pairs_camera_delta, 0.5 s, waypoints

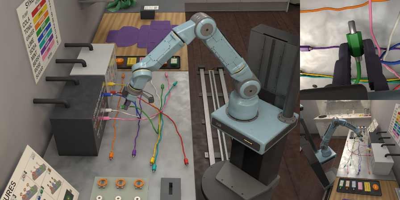R -110 31 1634, -39 77 50, -11 -58 81, 16. Base. Camera 1128, -3 -81 -58

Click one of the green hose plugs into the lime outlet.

position x=-52 y=-6 z=+40 rotation rx=+0.5 ry=+7.6 rz=+5.8 grip=-16 | base forward=+0 left=+0 turn_left=+0.0
